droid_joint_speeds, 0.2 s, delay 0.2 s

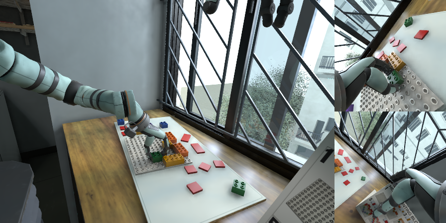R joints 128 79 -79 118 -119 102 -143, 470 -171 403, 0 0 -100, 100 0 0, 81, tips 13 -10 103, 18 89 104, 3 90 105. L joints 52 45 -53 114 55 -96 93, 509 118 35, 0 1 -100, -99 11 0, 31, tips 13 -18 104, 20 -61 105, 6 -62 105. Torso joints 188. Camera 296 -316 356, 47 82 -33, 88 -48 5

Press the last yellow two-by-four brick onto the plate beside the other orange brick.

[0.01, -0.01, 0.00, 0.00, 0.00, 0.01, 0.00, 0.00, 0.000, 0.000, 0.000, 0.000, 0.000, 0.000, 0.000, 0.000, 0.000, -0.06, 0.44, 0.24, 0.21, 0.27, 0.12, -0.18, 0.44, 0.000, 0.011, 0.000, 0.000, -0.004, 0.000, 0.000, -0.005, 0.000, 0.000]
